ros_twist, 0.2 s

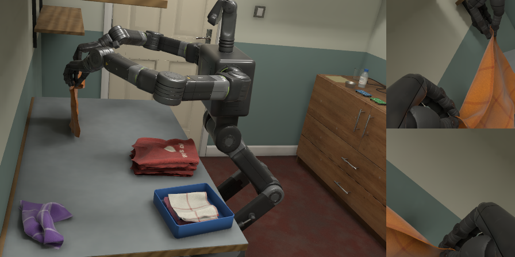R 606 -210 243, 35 5 -94, 93 12 35, 0, tips 15 41 125, 22 50 126, 5 50 125, -13 47 122, -28 49 109. L 612 22 241, 20 -25 -95, -59 74 -32, 0, tips 14 -48 123, 20 -58 124, 4 -57 126, -13 -52 122, -28 -54 109. Base. Camera 586 1617 784, -26 -88 -40, -96 23 13

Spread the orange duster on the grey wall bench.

right_twist: {linear: {x: -0.067, y: 0.000, z: -0.064}, angular: {x: -0.02, y: 0.04, z: -0.03}}
right_gripper: {position: 0.000}
right_thumb: {thumb_x: 0.000, thumb_y: 0.000, thumb_z: 0.000}
right_index: {index_x: 0.000, index_y: 0.000, index_z: 0.000}
right_middle: {middle_x: 0.000, middle_y: 0.000, middle_z: 0.000}
right_ring: {ring_x: 0.000, ring_y: 0.000, ring_z: 0.000}
right_little: {little_x: 0.000, little_y: 0.000, little_z: 0.000}
left_twist: {linear: {x: -0.069, y: 0.000, z: -0.062}, angular: {x: 0.06, y: 0.05, z: -0.06}}
left_gripper: {position: 0.000}
left_thumb: {thumb_x: 0.000, thumb_y: 0.000, thumb_z: 0.000}
left_index: {index_x: 0.000, index_y: 0.000, index_z: 0.000}
left_middle: {middle_x: 0.000, middle_y: 0.000, middle_z: 0.000}
left_ring: {ring_x: 0.000, ring_y: 0.000, ring_z: 0.000}
left_little: {little_x: 0.000, little_y: 0.000, little_z: 0.000}
cmd_vel: {linear: {x: 0.000, y: 0.000}, angular: {z: 0.00}}
